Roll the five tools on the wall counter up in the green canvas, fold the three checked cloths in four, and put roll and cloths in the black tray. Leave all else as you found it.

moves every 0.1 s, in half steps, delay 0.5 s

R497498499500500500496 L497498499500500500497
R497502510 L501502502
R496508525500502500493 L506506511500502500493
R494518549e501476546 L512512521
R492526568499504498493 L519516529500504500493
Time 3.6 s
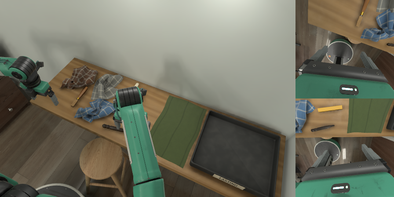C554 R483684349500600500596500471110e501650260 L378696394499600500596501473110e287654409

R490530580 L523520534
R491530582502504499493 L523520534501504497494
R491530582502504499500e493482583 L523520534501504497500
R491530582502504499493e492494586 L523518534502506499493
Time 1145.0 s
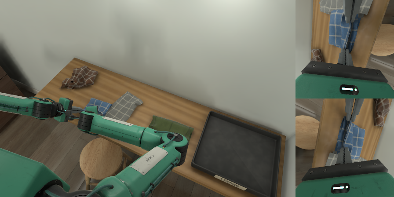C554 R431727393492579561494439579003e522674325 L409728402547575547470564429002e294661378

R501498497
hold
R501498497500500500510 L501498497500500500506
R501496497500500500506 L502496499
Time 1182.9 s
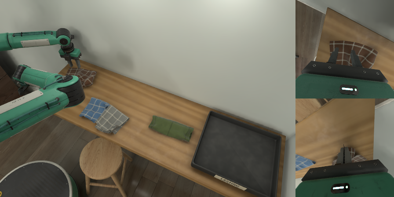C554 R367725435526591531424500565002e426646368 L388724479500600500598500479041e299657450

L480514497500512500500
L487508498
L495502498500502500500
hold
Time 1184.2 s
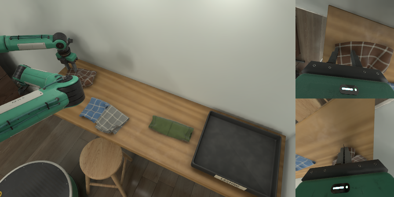C554 R367725435526591531424500565002e426646368 L381730479500600500594500466041e292661451

hold
hold
L499500498
hold
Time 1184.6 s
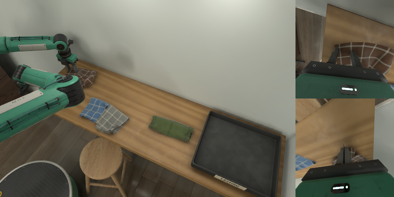C554 R367725435526591531424500565002e426646368 L381732479500600500594500466041e293662451

hold
hold
L499500498
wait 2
L499500496500500500490
L499500496500500500490
L499500498
hold
L499500498499500498493
hold
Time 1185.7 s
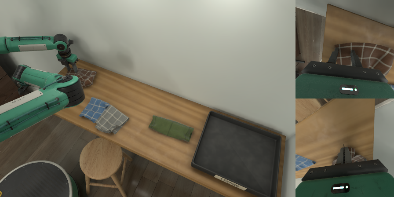C554 R367725435526591531424500565002e426646368 L381733479500600500594500466040e293662451

hold
hold
L499500496500500500490
L499500498500500500490
hold
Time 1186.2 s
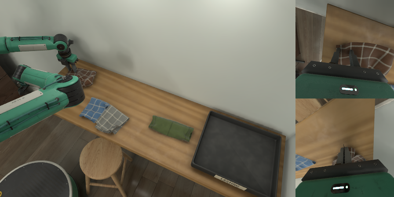C554 R367725435526591531424500565002e426646368 L381733479500600500594500466024e293662451

hold
L499500496502500499493
L499500496502500499493
L497500499500500500495
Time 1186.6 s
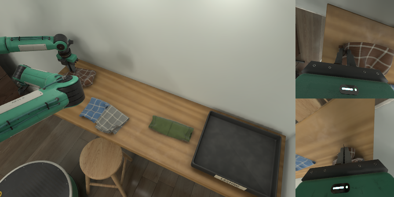C554 R367725435526591531424500565002e426646368 L381733479500600500594500466014e293662451

hold
hold
hold
hold
hold
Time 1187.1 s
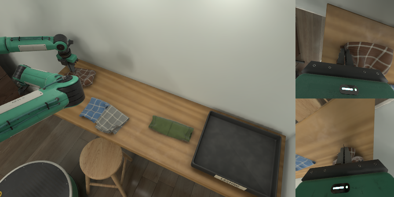C554 R367725435526591531424500565002e426646368 L381733479500600500594500466004e293662451

hold
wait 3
R499486496500496500500e503488501 L499482498
R498470494498492501500e508476499 L499462496
R499452490496486501500e517462494 L501436496
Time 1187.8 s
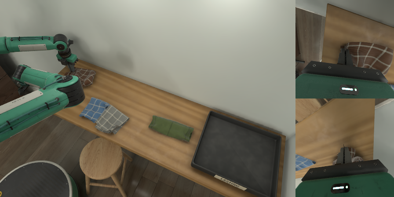C554 R367725435526591531424500565002e426646368 L381733479500600500594500466002e293662451

R499440485497482503500 L500420494
R499426485495482504500 L501410496502500499500e495458517
R502424487495484504500 L500414494502500499500
R502420489495486504500 L500412494504500499500
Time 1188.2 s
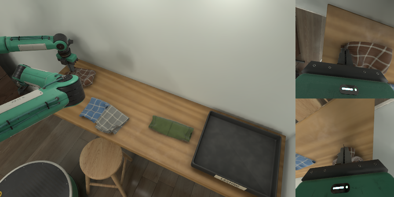C554 R367723435526591531423500564002e426645368 L381731479500600500594500466002e293662451

R502416489495486504500 L498412494504500499500
R500414487494486502500 L497414492504500499500
R500412489494486502500 L497412492504500499500
R497412492494488502500e511448488 L497412492504500499500e503456509
